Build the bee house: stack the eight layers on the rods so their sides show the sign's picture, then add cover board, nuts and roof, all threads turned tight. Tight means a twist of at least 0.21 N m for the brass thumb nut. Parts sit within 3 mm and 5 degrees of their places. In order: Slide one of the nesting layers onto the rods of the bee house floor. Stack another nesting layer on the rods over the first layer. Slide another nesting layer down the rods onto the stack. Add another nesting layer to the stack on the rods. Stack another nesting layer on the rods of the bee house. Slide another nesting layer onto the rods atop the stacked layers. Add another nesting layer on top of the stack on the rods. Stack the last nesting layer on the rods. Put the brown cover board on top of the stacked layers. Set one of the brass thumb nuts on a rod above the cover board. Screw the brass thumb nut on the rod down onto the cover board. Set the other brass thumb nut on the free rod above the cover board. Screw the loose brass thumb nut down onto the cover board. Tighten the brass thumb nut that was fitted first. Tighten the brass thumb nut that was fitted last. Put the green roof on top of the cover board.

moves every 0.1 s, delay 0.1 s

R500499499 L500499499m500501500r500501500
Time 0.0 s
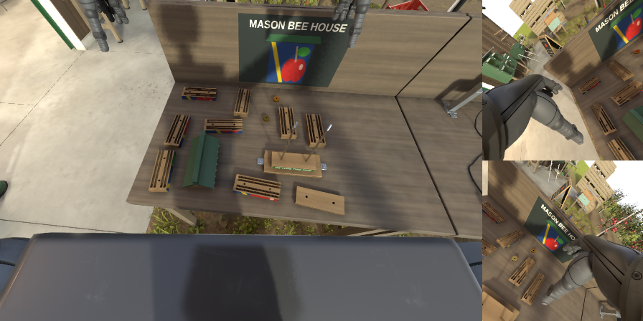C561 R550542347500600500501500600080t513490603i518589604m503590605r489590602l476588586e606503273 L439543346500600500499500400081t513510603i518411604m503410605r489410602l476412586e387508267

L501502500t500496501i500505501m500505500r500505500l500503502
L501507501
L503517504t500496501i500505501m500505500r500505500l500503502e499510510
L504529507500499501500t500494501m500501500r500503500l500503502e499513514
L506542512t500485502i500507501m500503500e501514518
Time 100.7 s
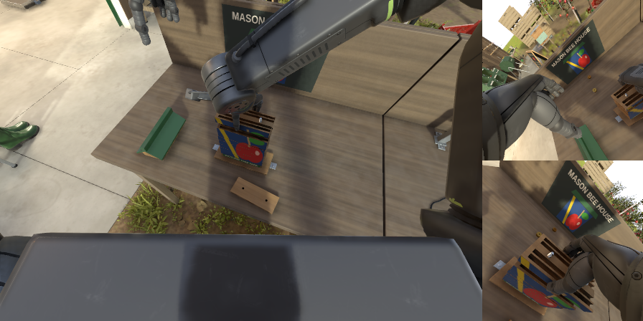C562 R500589332500600500533500594052t513506605i517570605m504571605r489570602l477570592e555502301 L463539343500600500462500407073t513504604i518418606m504418606r490418602l477418588e394505277

R501514498t500524497i500487499m500493499r500497500
Rt500508500i500496500m500498500r500499500l500499500
Rt500499500i500501500m500501500r500501500l500501500
Rt500499500i500501500m500501500r500501500
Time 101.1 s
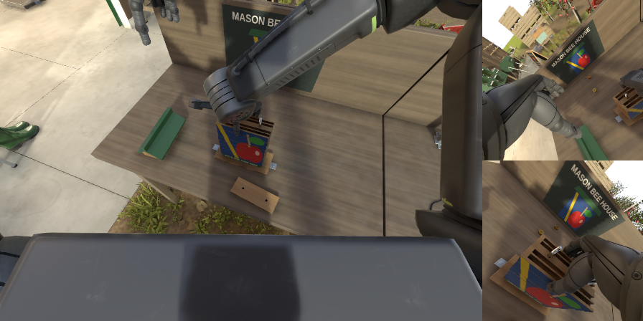C562 R500594332500600500533500594054t513505605i517571605m503571606r489571602l477570591e553505303 L464539343500600500462500407073t513504604i518418606m504418606r490418602l477418588e394505277

Rt500499500i500502500m500502500r500502500
R501500499t500498500i500502500m500502500r500503500l500502500
Rt500495500i500506500m500506500r500507500l500507499
Rt500493500i500509500m500509500r500510500l500512497
Rl500509497
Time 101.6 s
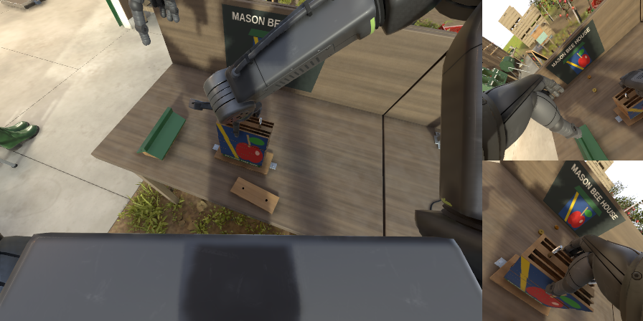C561 R500594332500600500533500594060t513501605i517575605m503574606r489575602l477574591e553505303 L463539343500600500462500407073t513504604i518418606m504418606r490418602l477418588e394505277

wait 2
Rt500501500
Rt500501500
Rl500499500
hold
Rl500499501
R501498499
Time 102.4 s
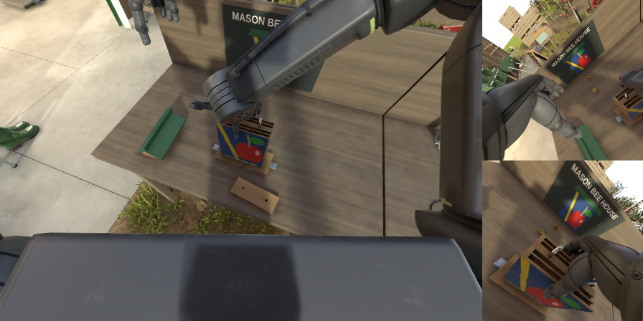C562 R501594332500600500533500594072t513497605i517582605m503582606r489583602l477582588e553505303 L464539343500600500462500407073t513504604i518418606m504418606r490418602l477418588e394505277

R501494499
R501486499l500501500
R501473499
R503460499500499500500
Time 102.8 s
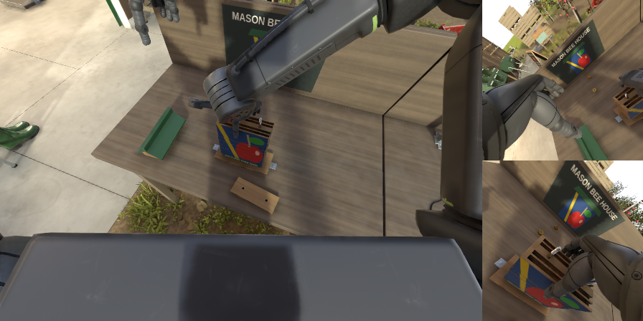C562 R500593332500600500533500594072t513497605i517582605m503582606r489583602l477582589e554504303 L464539343500600500462500407073t513504604i518418606m504418606r490418602l477418588e394505277

R513452502500497500500e527477481
R526450505500494500500e541478477 L502500498
R543455509500490500500e559483474 L506503496
R557462512500487500500e572492472 L511507494
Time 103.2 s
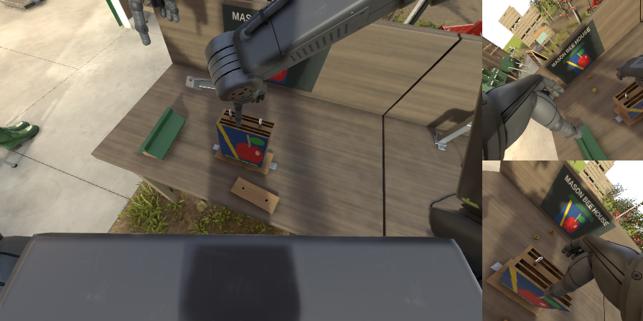C562 R503580333500600500531500595072t513497605i517582605m503582606r489583602l477582589e561498298 L464539343500600500462500407073t513504604i518418606m504418606r490418602l477418588e395505277

R566467514500484500500e579501468 L521515490
R568470514500484500500 L531524485501501501500
R565473513500485500500 L540533479
R557477511500486500500 L547540474500502500500
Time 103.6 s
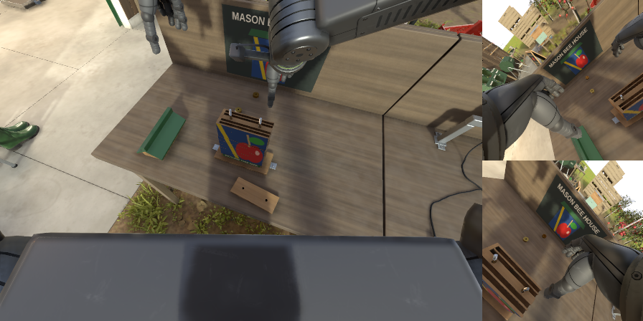C561 R519570337500600500518500598072t513497605i517582605m503582606r489583602l477582589e584497288 L467542341500600500462500407073t513504604i518418606m504418606r490418602l477418588e396505278

R544482509500489499500 L550544470500502500500e529489521
R531487506501492499500 L551547467500503499500e534488523
R518492503e517511492 L549548464
L546548462500503499500
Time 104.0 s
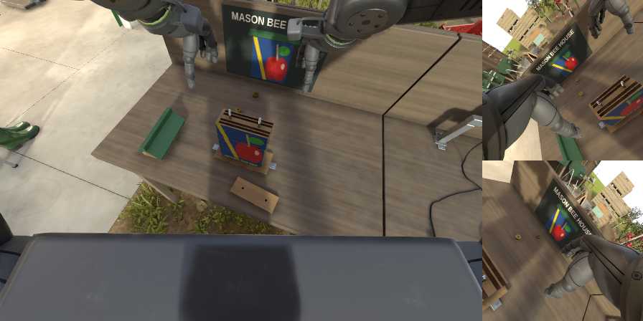C561 R536562341500600500503500600072t513497605i517582605m503582606r489583602l477582589e600502279 L483556333499600501461500408073t513504604i518418606m504418606r490418602l477418588e403501284

L544548459
R500499499500500500500 L542548456499503499500
L538548452
L535548450500503499500
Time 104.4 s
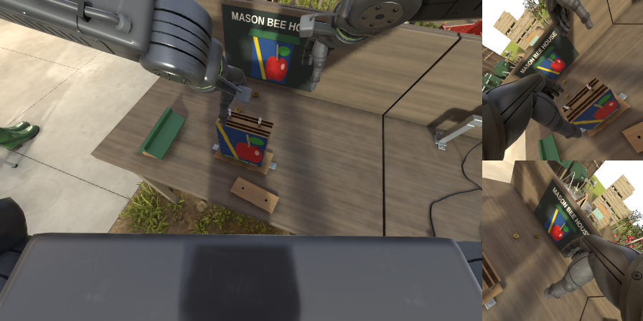C561 R539561341500600500501500600072t513497605i517582605m503582606r489583602l477582589e602503278 L497571321499600501458500409073t513504604i518418606m504418606r490418602l477418588e417499292

L530550450e560514530
L527553452500502499500e563522530
L522558457499502499500e563533530
L519563462499503499500e561545530
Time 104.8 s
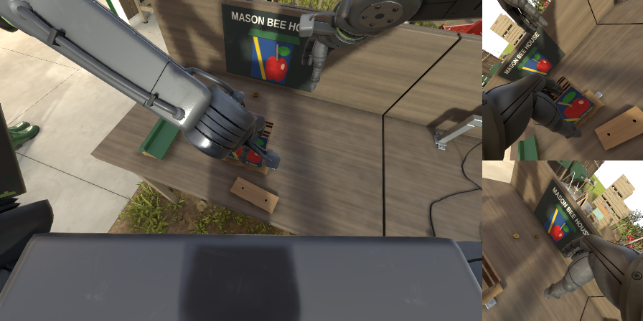C561 R538561341500600500501500600072t513497605i517582605m503582606r489583602l477582589e602503279 L507587306499600501456500410073t513504604i518418606m504418606r490418602l477418588e435503302

L514568470e556554527
L511570476500503499500e544568526
L507567483e525577524
R499499499 L504560488500502499500e509579519
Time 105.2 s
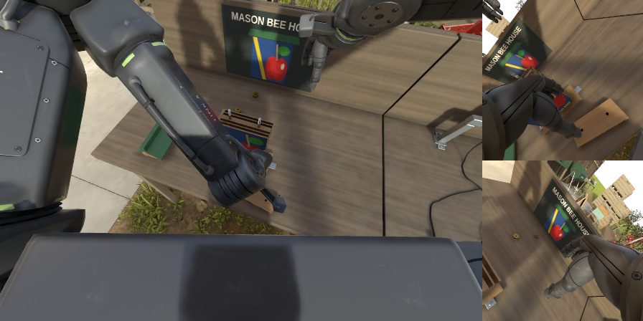C561 R538562341500600500501500600072t513497605i517582605m503582606r489583602l477582589e602503279 L512608296499600500454500411073t513504604i518418606m504418606r490418602l477418588e453518311

L501547493e502563511
L499533496e498543506
L499519497
L499509498
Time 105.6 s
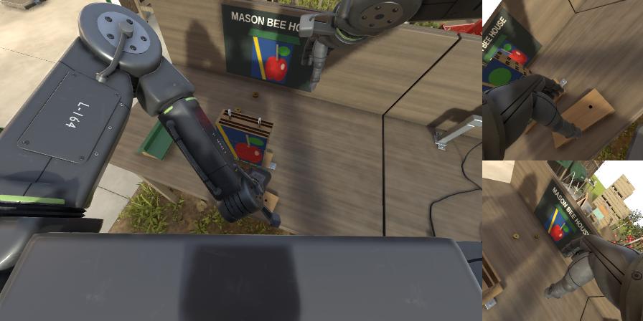C562 R538562341500600500501500600072t513497605i517582605m503582606r489583602l477582589e602503278 L514624294500600500452500412073t513504604i518418606m504418606r490418602l477418588e456539315

hold
hold
hold
hold
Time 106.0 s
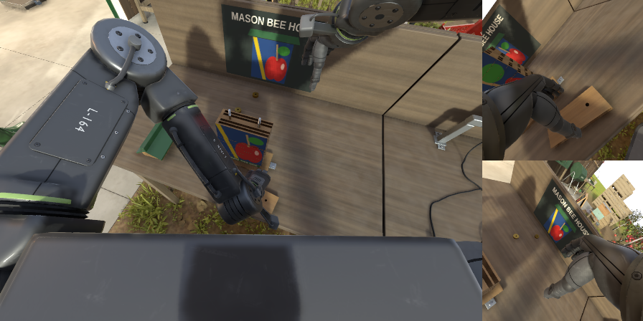C561 R538562341500600500501500600072t513497605i517582605m503582606r489583602l477582589e602503278 L514627294500600500452500412073t513504604i518418606m504418606r490418602l477418588e456542316

hold
hold
R497499499
hold
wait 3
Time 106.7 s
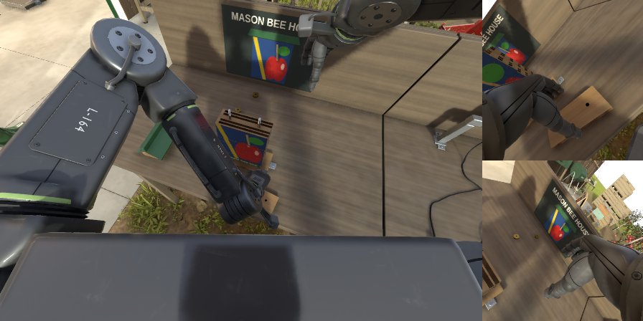C561 R538562342500600500501500600072t513497605i517582605m503582606r489583602l477582589e602503279 L514626294500600500452500412073t513504604i518418606m504418606r490418602l477418588e456542316

L499504499500501500500
L498509498
Re498500501 L498519498e497521501
L498525498e492532501
L498526498
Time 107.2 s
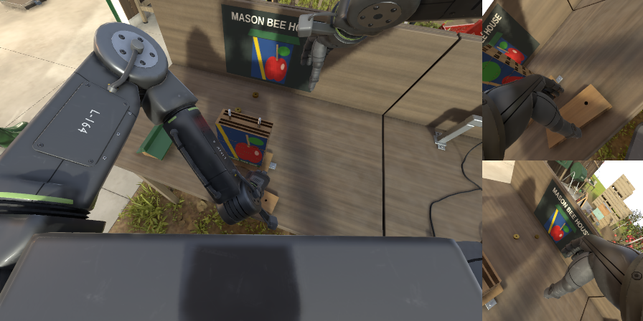C561 R538562342500600500501500600072t513497605i517582605m503582606r489583602l477582589e602503279 L513629294500600500452500412073t513504604i518418606m504418606r490418602l477418588e456544316

L498521499
L499513499
L499507499
hold
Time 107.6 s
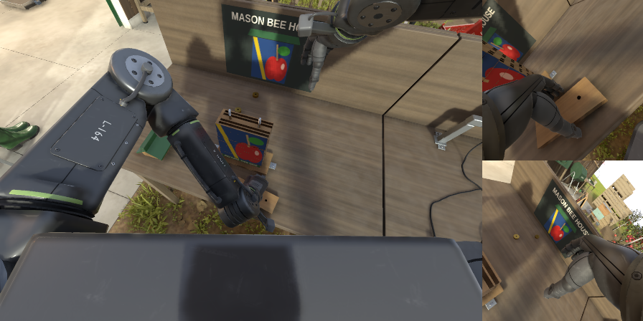C562 R538562341500600500501500600072t513497605i517582605m503582606r489583602l477582589e602503279 L513636293500600500452500412073t513504604i518418606m504418606r490418602l477418588e454552316

Lt500497500i500502500m500502500r500502500l500511503
Lt500491500i500507500m500508500r500508500l500513503
Lt500488500i500511500m500511500r500511500l500512502
Lt500488500i500510500m500511500r500511500l500505501
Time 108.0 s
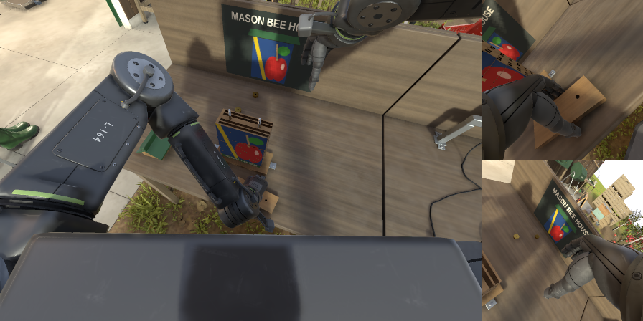C561 R538562342500600500501500600072t513497605i517582605m503582606r489583602l477582589e601503279 L513637293500600500452500413067t513500605i518421606m504421606r490420602l477426591e454553316

Lt500496500i500509500m500505500r500504500
Lt500494500i499500500m500500499r500500499l500498500
Lt500481499i499505500m500503499r500501500
Lt501469495i499510499m500506499r500503500
